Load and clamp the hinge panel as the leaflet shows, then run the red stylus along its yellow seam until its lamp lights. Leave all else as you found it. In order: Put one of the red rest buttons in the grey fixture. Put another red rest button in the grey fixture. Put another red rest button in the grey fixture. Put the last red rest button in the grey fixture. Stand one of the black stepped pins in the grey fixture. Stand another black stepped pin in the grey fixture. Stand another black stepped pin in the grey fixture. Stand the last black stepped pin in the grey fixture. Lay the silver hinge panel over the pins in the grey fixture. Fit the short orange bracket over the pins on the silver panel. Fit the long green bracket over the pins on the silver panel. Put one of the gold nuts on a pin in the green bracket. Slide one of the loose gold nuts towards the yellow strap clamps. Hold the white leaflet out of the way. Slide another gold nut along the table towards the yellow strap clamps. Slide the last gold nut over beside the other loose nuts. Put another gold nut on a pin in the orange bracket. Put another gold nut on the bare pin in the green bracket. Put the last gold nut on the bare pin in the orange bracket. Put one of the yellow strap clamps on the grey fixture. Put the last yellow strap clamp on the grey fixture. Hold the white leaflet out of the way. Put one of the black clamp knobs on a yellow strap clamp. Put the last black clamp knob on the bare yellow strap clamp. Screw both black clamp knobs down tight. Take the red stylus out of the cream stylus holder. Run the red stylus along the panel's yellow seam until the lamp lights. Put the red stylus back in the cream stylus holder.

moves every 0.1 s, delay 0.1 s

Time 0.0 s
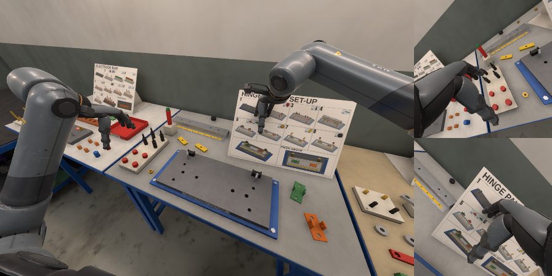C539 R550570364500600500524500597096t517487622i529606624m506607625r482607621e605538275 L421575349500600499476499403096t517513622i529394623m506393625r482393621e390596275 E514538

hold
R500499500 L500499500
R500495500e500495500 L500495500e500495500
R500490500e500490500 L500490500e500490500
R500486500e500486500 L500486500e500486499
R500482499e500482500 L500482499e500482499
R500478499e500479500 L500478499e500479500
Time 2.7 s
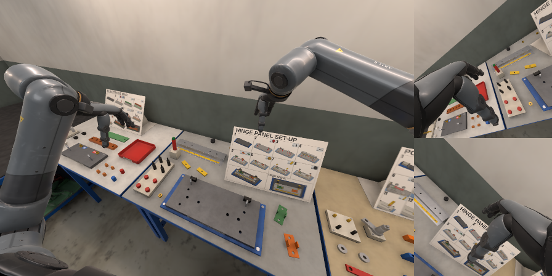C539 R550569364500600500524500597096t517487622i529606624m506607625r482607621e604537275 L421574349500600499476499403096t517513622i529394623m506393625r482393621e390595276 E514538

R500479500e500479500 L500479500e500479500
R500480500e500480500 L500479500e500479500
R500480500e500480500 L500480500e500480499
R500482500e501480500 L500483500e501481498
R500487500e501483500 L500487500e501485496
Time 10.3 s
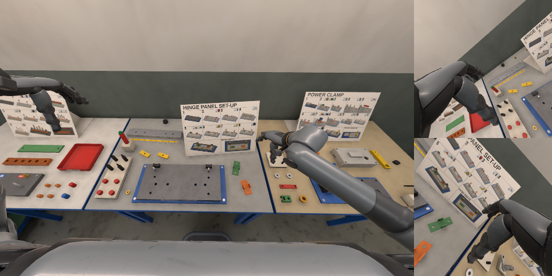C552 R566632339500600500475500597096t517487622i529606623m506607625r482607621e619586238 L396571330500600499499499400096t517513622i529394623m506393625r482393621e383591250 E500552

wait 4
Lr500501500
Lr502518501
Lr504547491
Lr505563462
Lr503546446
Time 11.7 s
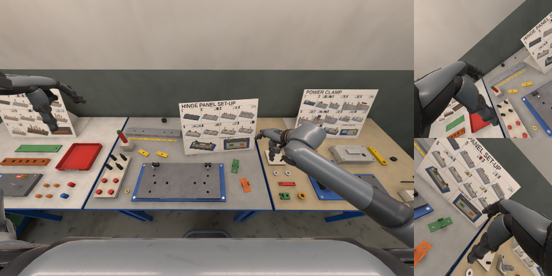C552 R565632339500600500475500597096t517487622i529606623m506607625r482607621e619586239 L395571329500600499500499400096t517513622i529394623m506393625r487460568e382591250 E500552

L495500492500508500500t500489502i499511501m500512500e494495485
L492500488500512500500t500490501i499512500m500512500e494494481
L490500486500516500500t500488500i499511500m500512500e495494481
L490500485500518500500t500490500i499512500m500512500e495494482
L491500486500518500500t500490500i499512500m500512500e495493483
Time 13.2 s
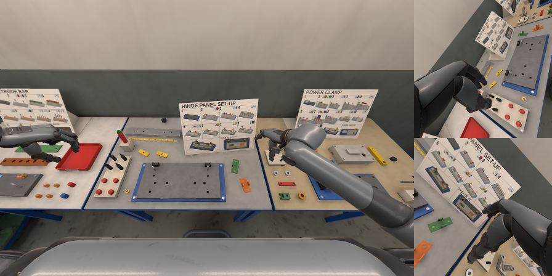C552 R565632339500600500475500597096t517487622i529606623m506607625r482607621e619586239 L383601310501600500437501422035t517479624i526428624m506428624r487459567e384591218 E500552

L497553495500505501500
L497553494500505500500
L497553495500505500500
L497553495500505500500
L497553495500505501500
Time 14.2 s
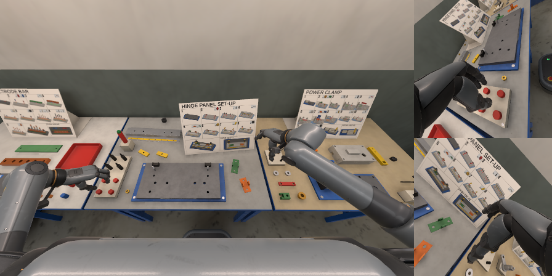C552 R565632339500600500475500597096t517487622i529606623m506607625r482607621e619586239 L379657305501600499424500435035t517479624i526427625m506427624r487460567e395602213 E500552

R500500500 L500513498501501500500
L500504499
hold
hold
L505503496
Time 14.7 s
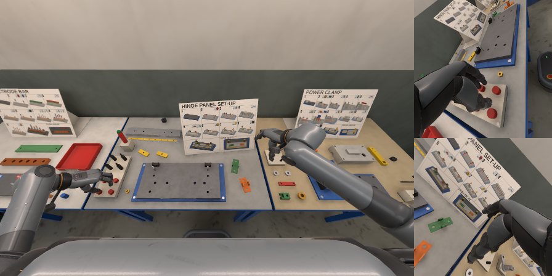C552 R565632339500600500475500597096t517487622i529606623m506607625r482607621e619586239 L379662305500600500423500436035t517479624i526427625m506427624r487460567e396604214 E500552

L510507493499500500500
L510511493
L507514495
L503515497
L501513500t500497500i500502500m500502500
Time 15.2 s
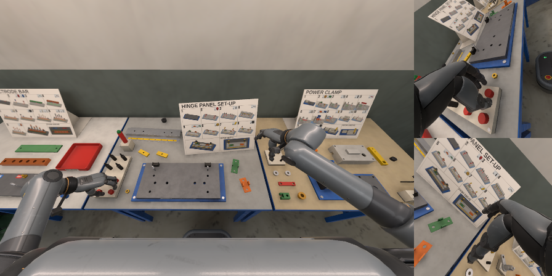C552 R565632339500600500475500597096t517487622i529606623m506607625r482607621e619586239 L383667302500600499423500436035t517479624i526427625m506427624r487460567e398605211 E500552

L500508501t500495500i500505500m500505500
Lt500495500
L500501500t500495500i500505500m500505500
L500500500t500496500i500505500m500505500
Lt499496500m500505500
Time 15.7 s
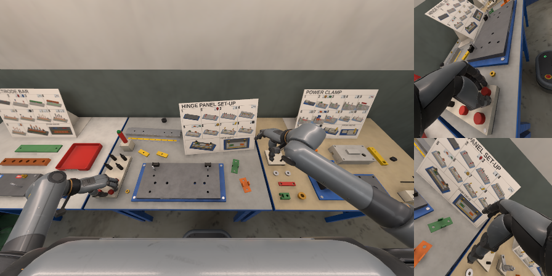C552 R565632339500600500475500597096t517487622i529606623m506607625r482607621e619586239 L383670302500600499423500436023t517473624i525433625m506433624r487460567e399605212 E500552

Lt499496500i500505500m500505500
Lt500495500i500505500m500505500
Lt500500499i500500499m500505500
Li500499499m500505500
Lt500497500i500502500m500500499
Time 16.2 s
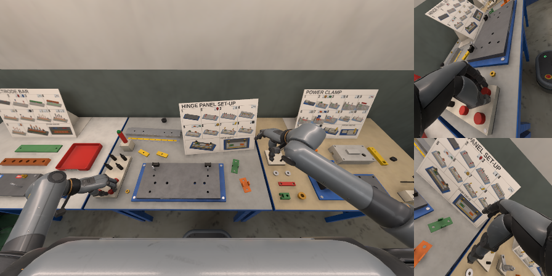C552 R565632339500600500475500597096t517487622i529606623m506607625r482607621e619586239 L383670302500600499423500436016t516471624i525436625m506440625r487460567e399605212 E500552

L500498500t501492499i500505500m500500499r500500499
L500489500t501490498m500501499r500500497
L500478500
L501469499t501491498i500506498m500503499r500500497
L505465500i499507498r500500497
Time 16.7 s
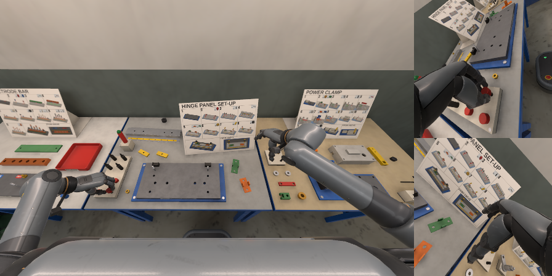C552 R565632339500600500475500597096t517487622i529606623m506607625r482607621e619586239 L383664302500600499423500436014t517469624i525436625m506440624r487460564e399604211 E500552

L520465504500501500500t501491498m500504499r500500497
L536470507500502500500t501489497i499507498r500500497
L548482508500502500500r500500497
L554492510500502500500i499508498m500503498
L557498510500503499500r500499498
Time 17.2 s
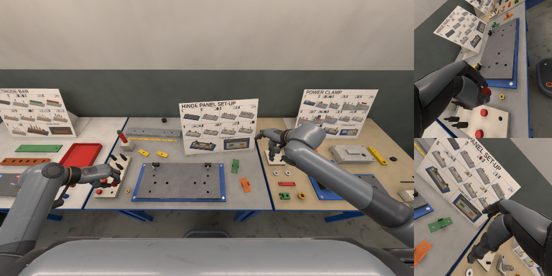C552 R565632339500600500475500597096t517487622i529606623m506607625r482607621e619586239 L399650305499600500422499438013t516469624i525436625m506441625r487460560e398602207 E500552

L556499510500503499500
L556500510500503500500e508512509
L556500511t502489497r500499499e509513512
L556500510500502499500e509513514
L556499510500503499500e509513517
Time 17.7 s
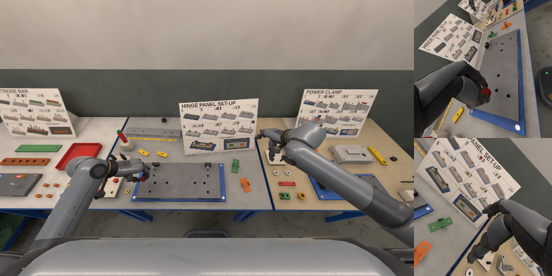C552 R565632339500600500475500597096t517487622i529606623m506607625r482607621e619586239 L429649310499600499419499442013t516468624i525437625m506441624r487459558e402607211 E500552

L557499510r500499499e511514520
L556499510501502500500e513514521
L556499510501503500500e515515524
L556499510500503500500e517515526
L556500510500502499500e520515527
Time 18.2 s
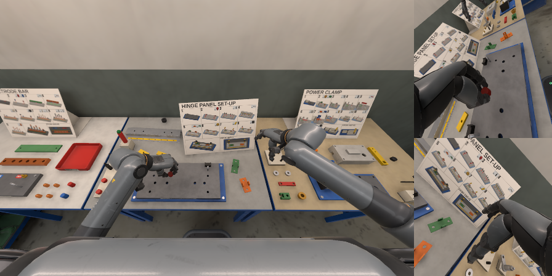C552 R565632339500600500475500597096t517487622i529606623m506607625r482607621e619586239 L460649316499600499416499446013t516468624i525437625m506441624r486458557e409615222 E500552

L556500510500502499500e522514528
L556500510501503500500e525512528
L555502510501503500500
L551510509500502499500
L544518508500502499500
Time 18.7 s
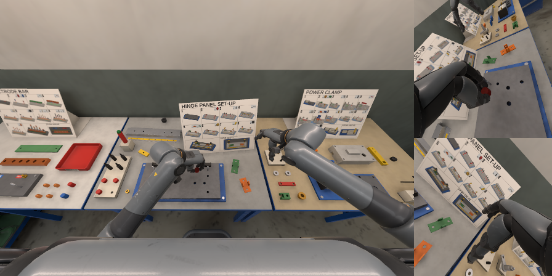C552 R565632339500600500475500597096t517487622i529606623m506607625r482607621e619586239 L489651321499600499414499449013t516468624i525437625m506441624r486458557e421622237 E500552

L528521505
L512520502
L502513500
hold
hold
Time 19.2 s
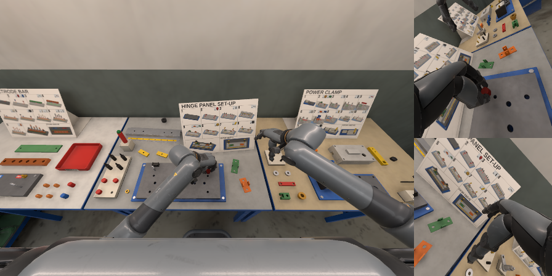C552 R565632339500600500475500597096t517487622i529606623m506607625r482607621e619586239 L500659323500600499413499451013t516468624i525437625m506441624r486458557e428624242 E500552

hold
hold
Li499509497m500502500
L498504499499500500500
L498512498497500499500
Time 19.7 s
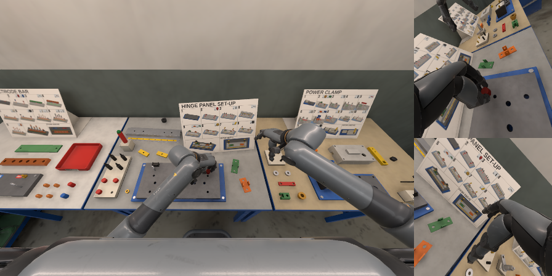C552 R565632339500600500475500597096t517487622i529606623m506607625r482607621e619586239 L500659323500600499413500451013t516468624i525437625m506441624r486458557e428624242 E500552

L498516498496500498500
L499514498
L500510499
L500505499
hold
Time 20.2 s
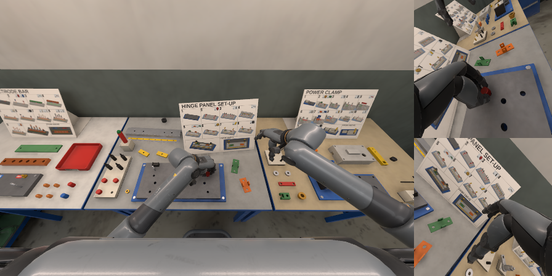C552 R565632339500600500475500597096t517487622i529606623m506607625r482607621e619586239 L499665322502600495413499451013t516468624i525437625m506441624r486458557e427624242 E500552

hold
hold
L499496500500500501500
L499489500501500501500
L501486502503500501500
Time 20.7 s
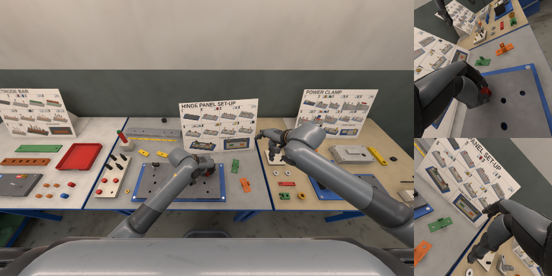C552 R565632339500600500475500597096t517487622i529606623m506607625r482607621e619586239 L499664322501600496413499451013t516468624i525437625m506441624r486458557e427624241 E500552

L501488502504500501500
L500493501
hold
Lt502493498i499507498m500501499
hold
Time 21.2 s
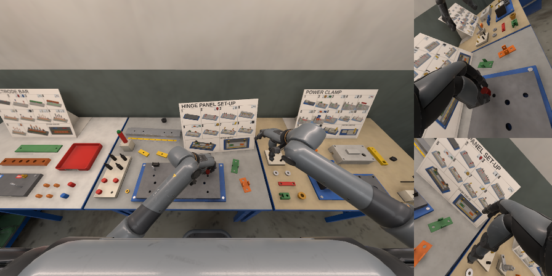C552 R565632339500600500475500597096t517487622i529606623m506607625r482607621e619586239 L499660323500600499413500451013t516468624i525437625m506441625r486458557e427624242 E500552

L500501501t503492498m500502499
L499506500499500497500t502490498
L499510499497500495500t502489497i499508497
L499513499497500496500e502501495
L499511500t502491498i499507498m500501500
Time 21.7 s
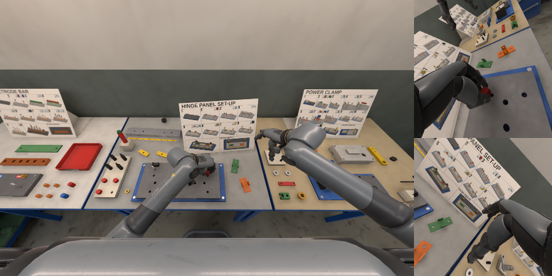C552 R565632339500600500475500597096t517487622i529606623m506607625r482607621e619586239 L499663322505600497413502451014t517469624i525437625m506441624r486458557e426623241 E500552

L499507500t501493498
L499503500
L499503499t501492498
L500503498t501491498i499508498
L501503499t501490497m500502499
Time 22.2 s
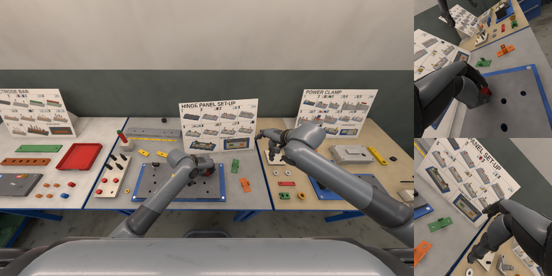C552 R565632339500600500475500597096t517487622i529606623m506607625r482607621e619586239 L499665322506600497413503451014t517469624i525436625m506441624r486458557e427624240 E500552

L502503501
L500504501
L499504500t502490498i499509497
L499502500
hold
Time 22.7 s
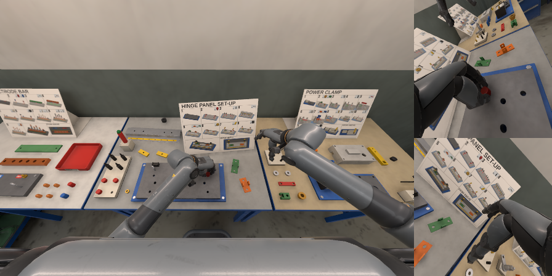C552 R565632339500600500475500597096t517487622i529606623m506607625r482607621e619586239 L499666322505600496413503451014t517469624i525437625m506441624r486458557e427624240 E500552

hold
L499504500
L500508500t501492498i499506498
L500507500t500497500i500502500m500501500
Lt500501500i500499500m500499500
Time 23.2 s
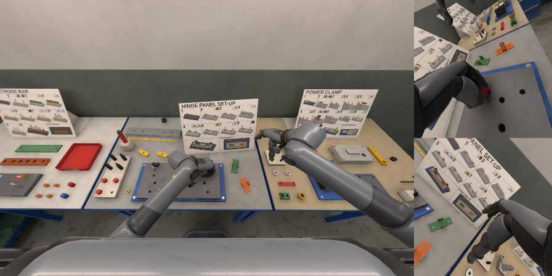C552 R565632339500600500475500597096t517487622i529606623m506607625r482607621e619586239 L499668322505600496413503451014t517469624i525437625m506441624r486458557e427624240 E500552

Lt500501500m500498500
Lt500502500i500498500m500497500
Lt500502500i500498500m500497500
L500500500t500506500i501494500m500492500r500501502
L500491499t500511499i501491500m500487500r500503504
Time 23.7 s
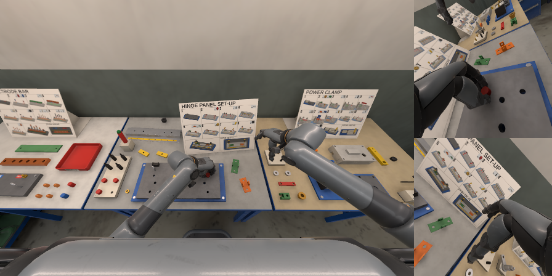C552 R565632339500600500475500597096t517487622i529606623m506607625r482607621e619586239 L499669322505600496413503451019t517471624i525434625m506438624r486458557e427624240 E500552

L499479499t500512499i501494500m500486500r500502508
L497466499t500505499m500493500
L492459499500499500500m500499500r500500506
L478461497500498500500t500498500m500503500
L463468495500497500500e484496489
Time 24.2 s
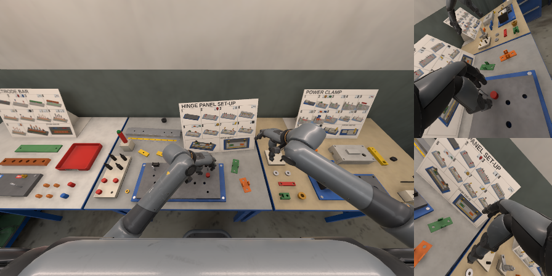C552 R565632339500600500475500597096t517487622i529606623m506607625r482607621e619586239 L497653322506600497413503450038t517481623i526427625m506425624r487460566e425623241 E500552

L452481493499497501500e480494480
L447494492499496501500e478492476
L445500492500496501500e477490473
L445500492500496501500e479488473
L446500492500496501500e481487474
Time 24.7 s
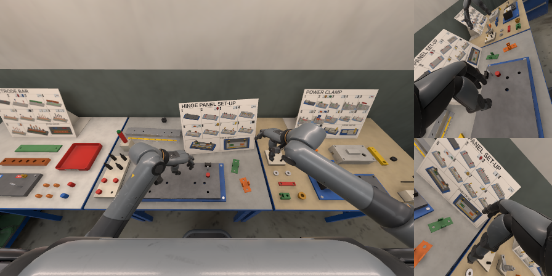C552 R565632339500600500475500597096t517487622i529606623m506607625r482607621e619586239 L470647318505600498417503444036t517480623i526427625m506427624r487460567e415619230 E500552

L445501492500496501500e483487476
L445501492500496501500e485487477
L445500492500496501500e488487480
L445500492499496501500e490487482
L445501492499496501500
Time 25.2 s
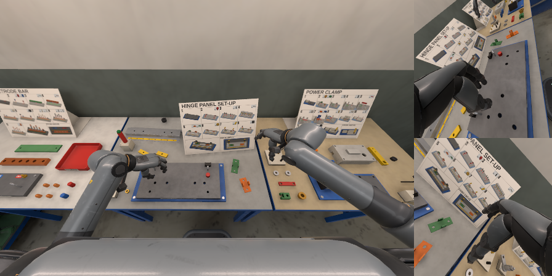C552 R565632339500600500475500597096t517487622i529606623m506607625r482607621e619586239 L441646314504600498421502438036t517480623i526427625m506427624r487460567e406612217 E500552

L446501493500496502500
L446500493500496502500
L445500492500495501500
L445500492500495501500e495494494
L445500492500496501500
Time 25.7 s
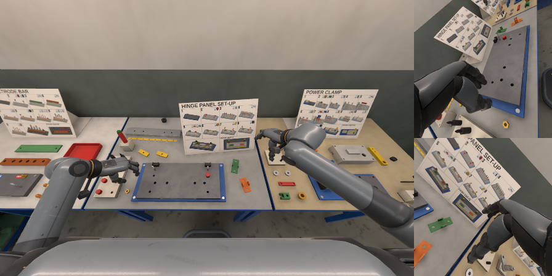C552 R565632339500600500475500597096t517487622i529606623m506607625r482607621e619586239 L411647310502600499427501432036t517480623i526427625m506427624r487460567e401606210 E500552

L446500492500496501500
L446501493500496501500
L445502493500496501500
L446504492500496501500
L448509492500495502500
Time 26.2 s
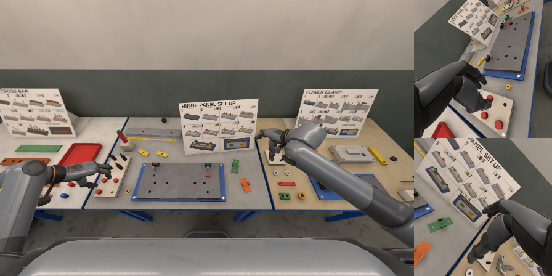C552 R565632339500600500475500597096t517487622i529606623m506607625r482607621e619586239 L382647306501600499432500427036t517480623i526427625m506427624r487460567e397603210 E500552

L457521494
L468531496500498501500
L482531498
L494524499
L500513500
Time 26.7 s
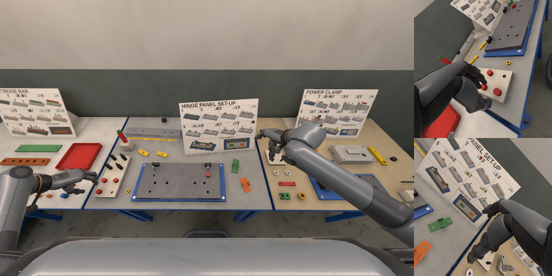C552 R565632339500600500475500597096t517487622i529606623m506607625r482607621e619586239 L364660303501600499435500424036t517480623i526427625m506427624r487460567e395602215 E500552

L501504500
hold
hold
L506504498
L511508496
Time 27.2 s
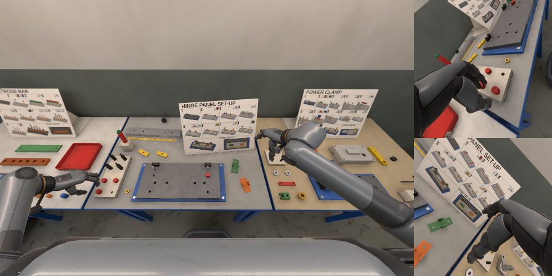C552 R565632339500600500475500597096t517487622i529606623m506607625r482607621e619586239 L364662303500600500435500424036t517480623i526427625m506427624r487460567e395603215 E500552

L511512496
L507513498
L503514498
L501513500t500498501i500504500m500502501
L500508501t500496501i499506500m500504501
